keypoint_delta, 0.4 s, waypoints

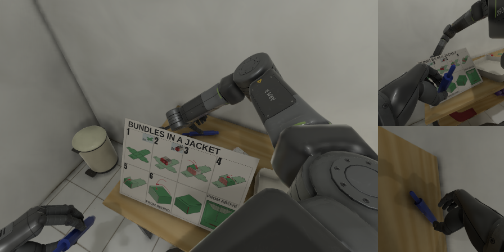R 62 633 561, 60 80 4, -7 0 100, 40, tips 15 19 124, 21 74 126, 4 74 125, -13 75 121, -27 77 110. L -244 458 91, 63 76 14, -41 48 -78, 17, tips 15 -30 124, 21 -62 125, 4 -62 125, -12 -57 122, -28 -59 109. Base. Head -36 48. Camera 694, 1 75 67, 100 -1 0

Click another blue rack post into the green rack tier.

R501531501502499496502499505t500500500l500500500 L500500500506493511494507488t499489497i500507498m500505498r500499500 B500500500
